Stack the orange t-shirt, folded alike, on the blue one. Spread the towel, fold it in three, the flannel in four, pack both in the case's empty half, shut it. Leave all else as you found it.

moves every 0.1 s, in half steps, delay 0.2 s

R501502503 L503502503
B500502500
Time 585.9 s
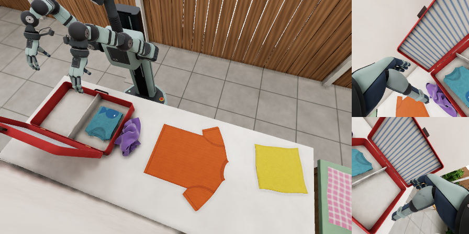C561 R331679436499600500470500405080t513490603i518589604m503590605r489590602e330653520 L407657383500600500529500596081t513510603i518411604m503411605r489410602e440664455

B500507500
R504500501 B500515499
B499523499
B499530498
B499537498
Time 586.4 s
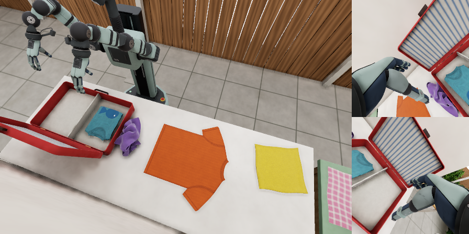C561 R335679435500600500470500405080t513490603i518589604m503590605r489590602e335653518 L412657382501600500529500596081t513510603i518411604m503411605r489410602e445664453

B499544497
B499550497
B499555497
B498560497
B498565497
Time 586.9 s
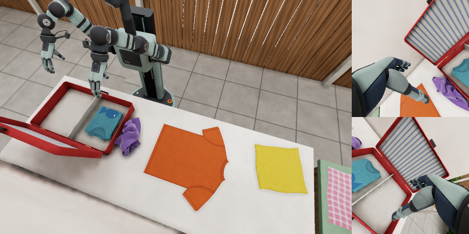C561 R358679429500600500469500405080t513490603i518589604m503590605r489590602e358653513 L434657375500600500530500595081t513510603i518411604m503411605r489410602e467664446

B498568496
B499571496
B499573496
B498575496
B498575496
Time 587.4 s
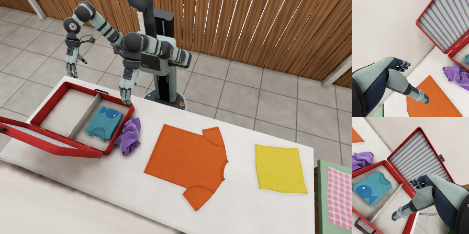C561 R391679420500600500468500405080t513490603i518589604m503590605r489590602e392653504 L466657365500600500531500595081t513510603i518411604m503411605r489410602e500664436

B498576496
B498575496
B498572496
B499569496
B499567496
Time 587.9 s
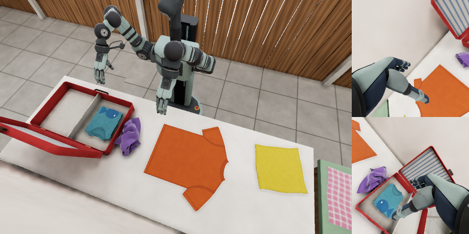C561 R427679410499600501466500406080t513490603i518589604m503590605r489590602e429653494 L502657354500600500533500595081t513510603i518411604m503411605r489410602e536664424

B499562497
B498557497
B498552497
B499546497
B499540498
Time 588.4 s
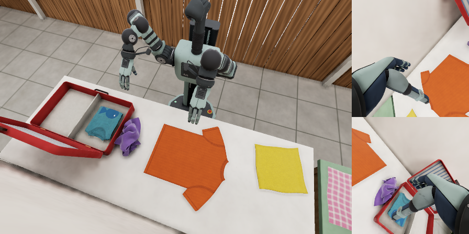C561 R456679402499600501465500406080t513490603i518589604m503590605r489590602e459653485 L530657344500600500534500594081t513510603i518411604m503411605r489410602e565664414

B499533498
B499525499
B500519499
B500511499
hold
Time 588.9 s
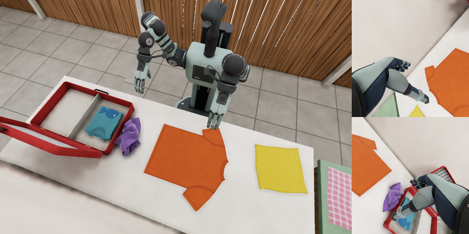C561 R471679397499600501465500406080t513490603i518589604m503590605r489590602e474653481 L544657340500600500534500594081t513510603i518411604m503411605r489410602e580664409

hold
hold
hold
hold
hold
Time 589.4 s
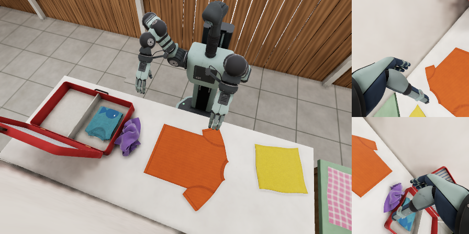C561 R471679397500600500465500406080t513490603i518589604m503590605r489590602e475653481 L544657340500600500535500594081t513510603i518411604m503411605r489410602e581664409

hold
hold
R501494503e501492498 L503494503e500492500
R502478501e501476498 L503480503e500478500
R504462501e503462499 L503462503e501470492
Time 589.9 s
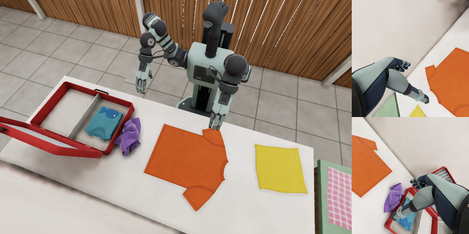C561 R471679397500600501465500406080t513490603i518589604m503590605r489590602e475653481 L545657339500600500535500594081t513510603i518411604m503411605r489410602e581663409

R503452503e507454498 L501452503e501472479
R501450503e505452497 L502450501e502468482
R502458501e500454500 L504460501e499452502
R501472503e496466501 L503474503e499448521
Re496484501 L501488504e499470516
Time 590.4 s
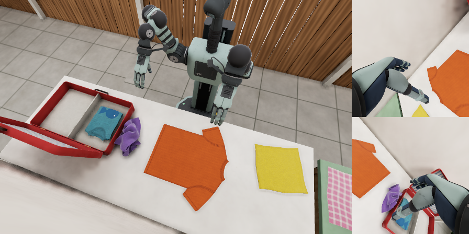C561 R471667397499600501465500406080t513490603i518589604m503590605r489590602e476642480 L545645339500600500534500594081t513510603i518411604m503411605r489410602e581654407

hold
hold
hold
hold
R506510502t500502501i500498501m500498500r500498500 L504512508t500498501i500502501m500502500r500503500e485502506
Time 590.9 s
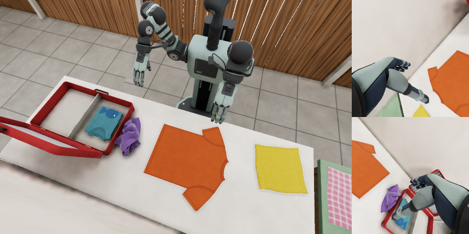C561 R471666397500600501465500406080t513490603i518589604m503590605r489590602e475640481 L545643339500600500535500594081t513510603i518411604m503411605r489410602e581650409

R507520498t500506501i500494501m500494500r500494500 L507526511t500495501i500506501m500506500r500506500e485494520
R507526498t500509501i500491501m500491500r500491500 L506534513t500491501i500509501m500509500r500509500e497480535
R508532496t500510500i500490500m500489500r500490500 L508540513500500500500t500490500i500510500m500511500r500510500e516466541
R514546496t500511500i500490500m500489500r500489500 L515560520499500502500t500489500i500510500m500511500r500511500
R517564493t500511500i500490500m500489500r500489500 L519582525500498500500t500489500i500510500m500511500r500511500
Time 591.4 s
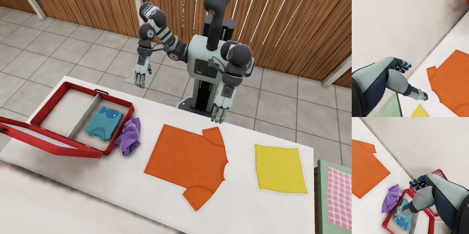C561 R472670396499600501465500406069t513498605i518580605m503581605r490581602e472641481 L545649341500600501535500594070t513502605i518420605m503419605r490419602e581646415

R518574489t500511500i500489500m500489500r500489500 L521592532t500489500i500511500m500511500r500511500
R519578487t500512500i500489500m500488500r500489500 L521596532t500488500i500511500m500512500r500511500
R521578488t500505500i500498500m500499500r500495500 L519596532t500496500i500502500m500501500r500505500
R521578488t501518497i500491499m500495499r500495500 L516598533t501482497i500509499m500505499r500505500
R518578489t500499500i500498500m500498500r500498500 L516596533t500501500i500502500m500502500r500501500
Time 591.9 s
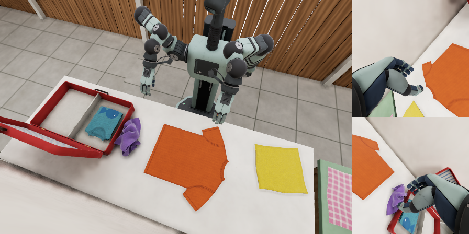C561 R477689393499600501465500406039t513514604i518565605m503565605r490565602e465646479 L550672348500600500534500594039t513487604i518435605m503435605r490435602e606639416

R516580489t500501500i500496500m500495500r500497500 L516598533t500499500i500504500m500505500r500503500
R516578489498498499500t500508499i500494499m500497500 L517598531t500493499i500505499m500503500
R518578489t502525493i500486497m500493498 L519598532t502476493i500514497m500506498
R518578489t500502500i500499500m500499500e489520465 L519596532t500499500i500501500m500501500e536526474
R518578489t499490502i500505501e490522461 L519596532t499509502i500495501e530528472
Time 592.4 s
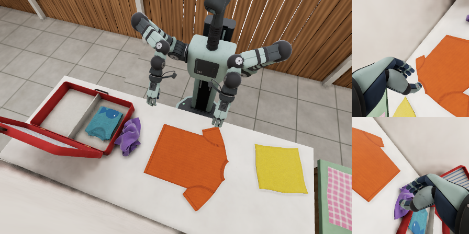C561 R481709390499600500466500406019t513527603i518556604m503561605r490563602e461650473 L554697356500600500534500594021t513475603i518443604m503439605r490437602e622644410

R518580489501500498500i500509502 L520600530
R518578489 L518598529
R516578489t500497500 L517596531
R518578489 L517596531
R518580489 L517598531
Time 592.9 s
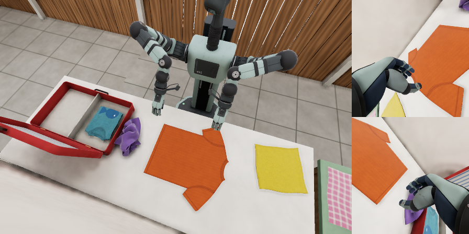C561 R485729386500600500466500406031t512517605i518561606m503561605r490562602e460655461 L559722363500600500534500594032t512483605i518439605m503439605r490438602e628650404

R516578489 L518598529
R518578489 L519598532
R516576489 L517594531
R516572489e506540449 L518588529498498499500
R514564490 L514580526
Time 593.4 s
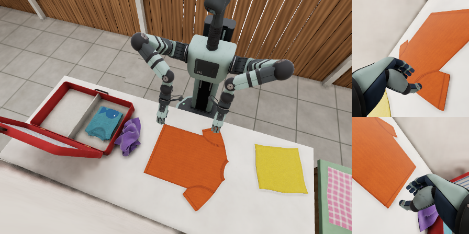C561 R490750383500600500466500406031t512517604i518562606m503561605r490562602e462662448 L563747371500600500534500594032t512483605i518439605m503439605r490438602e624657395

R511550493 L510562520500500500500
R509538497 L509546516
R504518499 L506524508
R501508503 L503510505
hold
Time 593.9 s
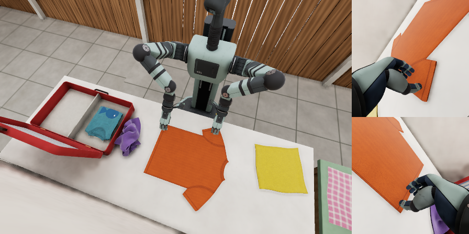C561 R493761381500600500466500406031t512517604i518562606m503561605r490562602e464669440 L566762375500600500533500594032t512483605i518439605m503439605r490438602e617664389

hold
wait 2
R502506501 L500506500
R500514500 L500514500
R500522500 L501522503
R500524500 L499526502
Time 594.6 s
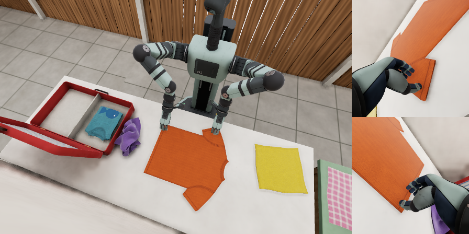C561 R493762381500600500466500406031t512517604i518562606m503561605r490562602e464670439 L566762375500600500533500594032t512483605i518439605m503439605r490438602e616665388

R499524502 L500526500
R499522502 L500524500
R501518503 L501518503
R502512501 L499512502
L501508503
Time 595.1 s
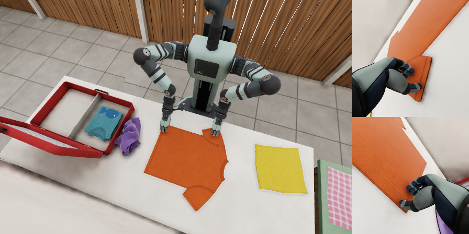C561 R492768381500600500466500406031t512517604i518562606m503561605r490562602e464673437 L566768375500600500534500594032t512483605i518439605m503439605r490438602e613669385

R499504502
Lt501499500m500499500
hold
hold
Rm500501500
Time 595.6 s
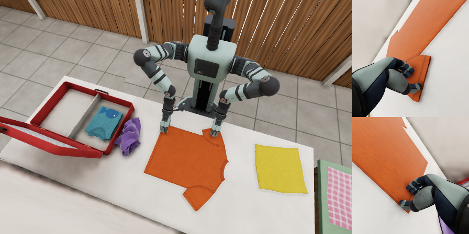C561 R492769381500600500466500406032t512517604i518562606m503562605r490562602e464674436 L566769375500600500534500594032t512483605i518438605m503438605r490438602e613669385

hold
R501504503 Lm500499501
hold
Ri500500499 Lt502499500
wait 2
R500504500t500503500i500496500m500497500r500496500 L500508500t500496500i500503500m500504500r500504500
R500506500t500505500m500496500r500495500 Lt500495500i500505500m500505500r500505500
Rm500496500r500495500 L501508503m500505500r500505500
Rt500504500i500496500m500496500r500495500 Lt500494500i500505500m500505500r500505500
Rt500504500m500496500r500495500 Lt500494500i500505500m500505500r500505500
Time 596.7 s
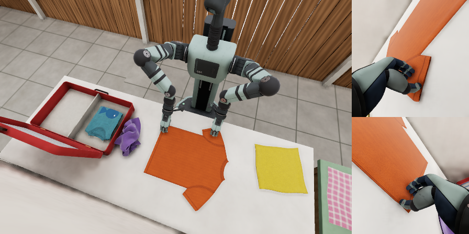C561 R492769380500600500466500406025t512521604i518559605m503559605r490558602e464674436 L566769375500600500534500594026t512481605i518442605m503443605r490442602e613669385

Rt500504500i500496500r500495500 Li500505500m500505500r500505500
Rt500504500i500496500m500496500r500495500 Lt501494500i500505500m500505500r500505500
Rt500504500r500495500 L502510501t501493500i500505500m500505500r500505500
Rt500504500i500496500m500496500r500494500 Li500505500m500505500r500505500
Rt500504500i500496500m500496500r500494500 Lt501497499i500505500m500505500r500505500
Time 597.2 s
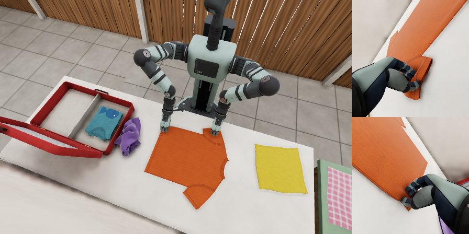C561 R492769381500600500466500406015t512526604i518554605m503553605r490551602e464674436 L566769375500600500534500594015t512477605i518449605m503449605r490449602e613669385

Rt500504500r500494500 Li500506500m500505500r500505500
Rt500504500i500496500m500496501r500494500 Li500506500m500505500r500505500
Rt500505500i500496500m500496501r500494500 Li500506500m500505500r500506500
Rt500505500i500496500m500496500r500494499 Li500506499m500505500r500506500
Rt500505500i500496500m500495500 Li500506498m500505500r500505500
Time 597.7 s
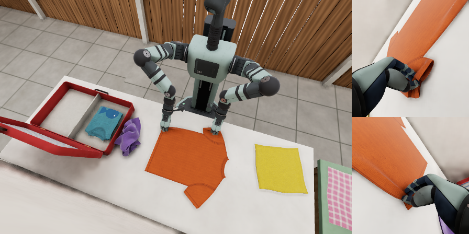C561 R492769380500600500466500406005t513531605i518549605m503548605r489542603e464674436 L566769375500600500533500594006t512474604i518456606m503456605r490457603e613669385

Rt500506500i500496500m500495500 Lt501493498i500505498m500502499
Rt500507499i500495500m500495500r500499500 Lt503476491i498513494m500505496
Rt500507499i500495500m500499500 Lt505464481i497520489m501509494
Rt500504499i500494499 Lt506461476i496523485m501510493
Ri500493498m500500499 Lt506460475i496524485m502511494
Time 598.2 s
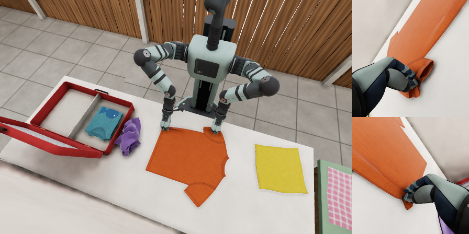C561 R492769380500600500466500406000t512532606i518546606m503545606r489538602e464674436 L566769375500600500534500594000t513472604i518461605m503461604r489462603e613669385

Rt501515495i499492497m500495498
Rt504532485i498483492m501490495 Li496525484m501511494
Rt507544472i497475486m501486493 Lt506460475m502512494
Rt508546469i497473484m501486492
hold
Lm502512493
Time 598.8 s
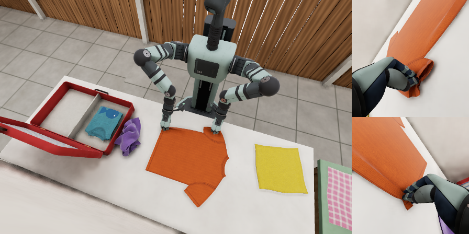C561 R492769381500600500466500406000t512534606i518545606m504544605r489538602e464674436 L566769375500600500534500594000t513470604i518460605m503462604r490462603e613669385

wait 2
R499504502 L501500498
R499498502503498499500 L499486496
R498490499505498497500 L497470491500498500500
R497484497508498496500 L496456486
R497480495509498497500 L495454484
R499480496509498497500 L492456478
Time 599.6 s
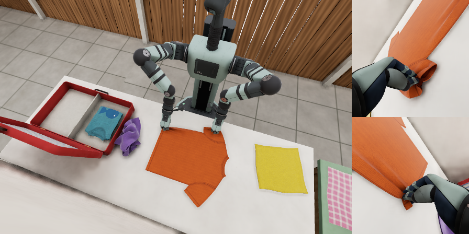C561 R492767380501600503467503406000t512534605i518545606m504544605r489538602e463673438 L565765373500600500533500594000t513469604i518460605m503462605r490462603e616665387

R498484493511500497500 L492462474500498500500
R498486493512500496500 L491464472e521490511
R497488491514500496500 L489464469503500499500
R497488491514500496500 L489466465507500498500
R497488489515500494500 L486466459509500497500
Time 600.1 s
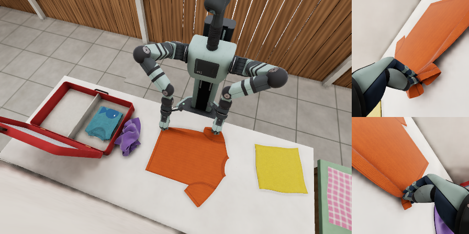C561 R492763379505599513468513406000t512535605i518544606m504544605r489538602e464670439 L563754367500600500532500595000t513469604i518460605m503462605r490462603e621661391

R496490488515500494500 L486470455509500497500
R494494485516500495500 L484474454509500497500
R494496485516500495500 L484482454509500497500m502512492
R494498485516500495500 L484490454509500497500
R496500488515500494500 L486498455509500497500
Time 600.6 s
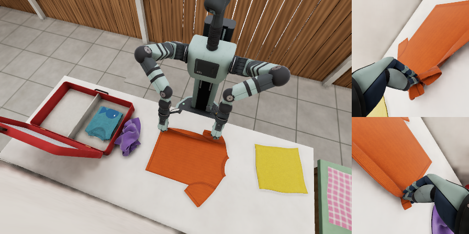C561 R491760376509596527469528409000t512535605i518544606m504544605r489538602e467670436 L559746356503600509532491594000t513469604i518460605m503462605r490462603e621660392

R494502485515500494500 L486504455509500497500
R494506485514498496500 L486512455509500497500
R494508485514498496500 L484520454509500497500
R495508484514500496500 L484524454509500497500
R495510484514502496500 L486528455508500496500
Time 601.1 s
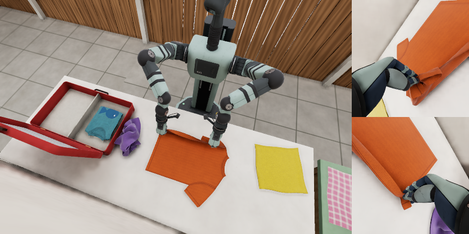C561 R489760372513591539471541414000t512535605i518544606m504544605r489538602e472673431 L555746344506598518531481593000t513469604i518460605m503462605r490462603e612664388

R494512485512500496500 L487530458507500498500
R496512488512500496500i497474485 L486532459507500498500
R496512488512500496500 L487532464507500498500
R495512490512500496500 L488534466507500498500
R495514490509500497500 L489536469505500497500
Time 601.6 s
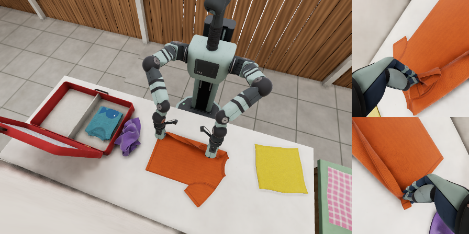C561 R488762368517585550472553420000t512535605i518544606m504544605r489538602e478678425 L551754332509596526531473591000t513469604i518460605m503462605r490462603e601672383

R496514492509500499500 L491538472505500497500
R498514493507500498500 L491538476505500497500
R499512496505500497500 L494532481
R499508497505500497500 L496526488503500499500
R500506500 L498516493
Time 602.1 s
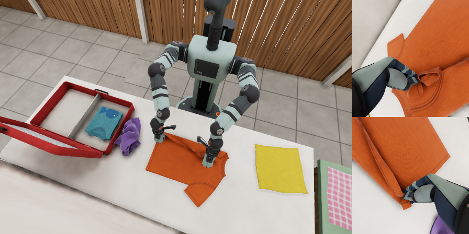C561 R487765365519580557474560424000t512535605i518544606m503543605r489538602e484683420 L549763324511594531530467589000t513469604i518460605m503462605r490462603e592682381

hold
hold
hold
hold
hold
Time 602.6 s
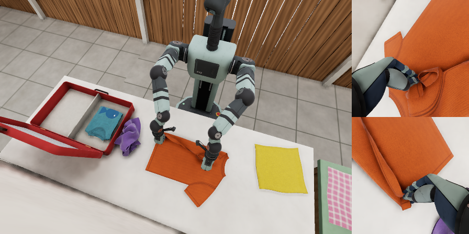C561 R487766365520579558474562425000t512535605i518544606m503543605r489538602e485685419 L548766323511594532530466589000t513469604i518460605m503462605r490462603e590685381

L503502503
hold
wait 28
R499500502
R497498495495500503500t507538476i497478488m501490494r500503500 L499500496t505465480i497521487m501508494r500497500
R496496488491500503500t503516491i499495496m500502498r500508500 L495498490497500501500t502484493i499502498m500495499r499490501
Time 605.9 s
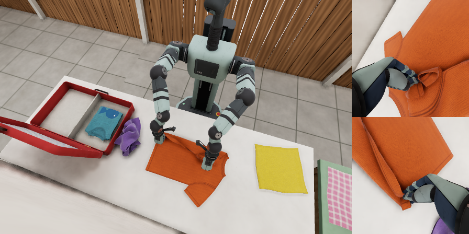C561 R487766365520579558474562425000t512535605i518544606m503543605r489538602e485685419 L548766323511594532530466589000t513469604i518459605m503462605r490462603e590684381

R496496486488500504500t501490499i499512500m499513500r499519501 L494496487495500503500t500508500i500485500m500479502r499483501
R496498486486500504500t500482499i499517500m497516500r500519501 L496496488t499515501i500481500m500476502r500483500
R496498486486500504500t501478500i499517499m498517500r501513500 L497496489496500501500t499520502i499480499m500480500
R494498487488500504500t500485500i500510499m499509500r501509499 L496496488495500503500t499513501i500488500m500491499r501492499
R494496485488500504500t500495500i500503499m500503500 L496496488493500502500t500504500i500496500m500499499r500494499
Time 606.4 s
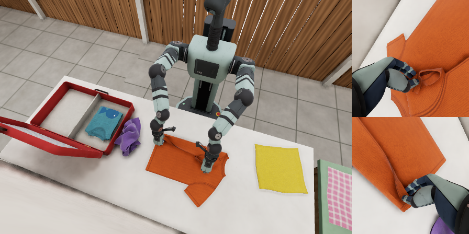C561 R486765361517585550472553420024t513522604i518559606m503559605r489557603e483683421 L547765319510595529530469590026t513479604i518442605m503439606r489444603e589686381

R496496486488500504500 L497496489493500502500i500501500
R496498486488500504500 L495494490493500502500
R496498488486500504500 L495494490492500504500i500501500r500499500
R496496488486500504500 L497496491491500503500
R496494488486500504500 L499494491491500503500
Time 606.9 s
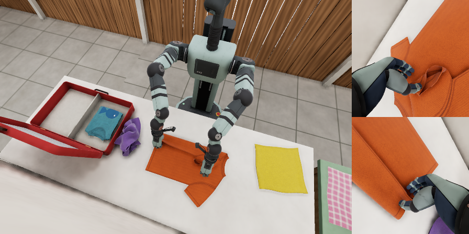C561 R484764356514591540471543414033t513517604i518562605m503562605r490562602e481682422 L546763316508597524531475592032t513483604i518438605m503438605r489438602e588686381

R495484484484500505500 L497484491491500503500
R493472477481500506500e488490511 L497472491488500504500
R489456469473500510500 L496458488484500505500
R487446464467500510500 L495450484481500506500
R489444465467500510500 L495452484483500507500
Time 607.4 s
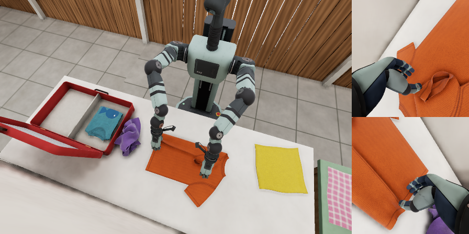C561 R482759350508597525469526409033t513517604i518562605m503562605r490562602e477679424 L545758312504599513532486594032t513483604i518438605m503438605r489438602e591682381

R489450469472500509500 L494456485484500505500e514486503
R491462476476500509500 L496464488486500504500
R494474481481500506500 L498476493491500503500
R499488491 L499488497
hold
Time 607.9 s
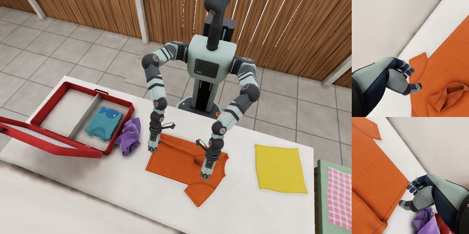C561 R479747341500600501468501405033t513517604i518562605m503562605r490562602e475674428 L543747308500600500532500595032t513483604i518438605m503438605r489438602e594678382

L502500501
R499500502
B501500499
B507501495
B518502488
B530502481
